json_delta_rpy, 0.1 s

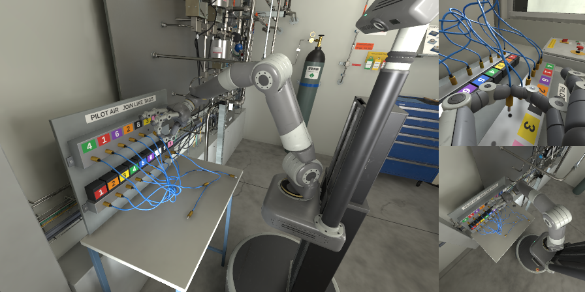R 611 189 1023, 15 88 -46, -4 47 88, 0, tips 0 -14 158, 30 95 176, 0 7 161, -30 95 176. Camera 97 750 1353, 36 -82 -45, -90 -43 6

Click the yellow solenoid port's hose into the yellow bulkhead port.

{"arm": {"position": {"x": 4.7, "y": -0.1, "z": 1.0}, "rotation": {"roll": 0.2, "pitch": -0.7, "yaw": 0.2}}}
